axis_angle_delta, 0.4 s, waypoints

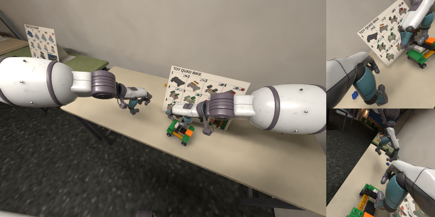R 538 -26 111, 8 15 -99, 45 88 17, 14, tips 24 33 135, 26 80 135, 8 55 93. L 591 170 135, 2 -1 -100, -82 57 -2, 26, tips 24 -26 134, 25 -90 135, 9 -54 93. Base. Head 6 51. Camera 218 8 605, 63 7 -77, 11 -99 0

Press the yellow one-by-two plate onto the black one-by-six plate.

right position: -0.1 -1.0 1.7; rotation: -1.00 -0.01 0.00 0.3; gripper: 1.2; thumb: 0.0 0.3 -0.2; index: 0.0 0.0 0.0; middle: 0.0 0.0 0.0
left position: 8.0 1.2 -2.2; rotation: 0.00 0.02 1.00 10.6; gripper: 2.6; thumb: 0.0 0.0 0.0; index: -0.1 0.0 0.0; middle: -0.1 0.0 -0.1
base: 0.0 0.0 0.0
